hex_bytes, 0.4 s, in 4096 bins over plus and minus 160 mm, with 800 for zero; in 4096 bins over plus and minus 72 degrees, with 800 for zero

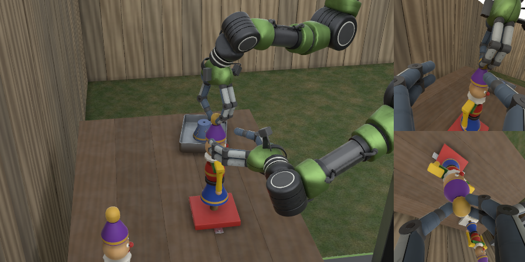R 50 668 1167, -1 97 -23, 74 -14 -66, 17, tips 0 -16 144, 12 18 146, -12 19 146. L 74 664 1050, -72 0 69, 69 0 72, 75, tips 0 47 145, 12 -46 147, -12 -46 147. Base. Camera 991, 0 52 85, 100 0 0

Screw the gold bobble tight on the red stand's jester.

8068047F98547BE9D9F738006C789480091A8668009158658017FE7FB80080080064C800800800800800800800800800800800800
